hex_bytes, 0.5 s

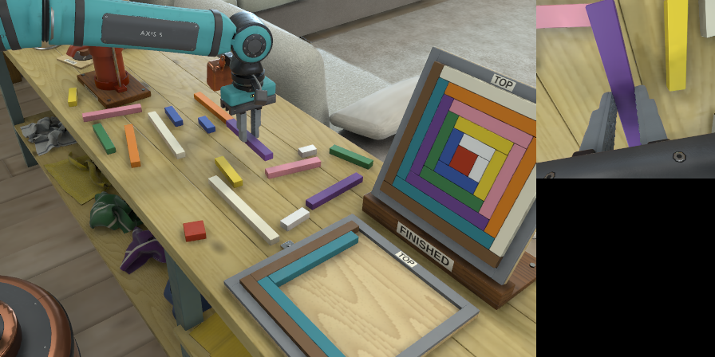R -50 647 1035, -2 100 -1, -85 -2 -53, 20. Base. Camera 719, -1 60 80, 100 1 0

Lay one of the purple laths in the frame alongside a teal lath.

DC69C87DC74E7FC7C7FF6800800800
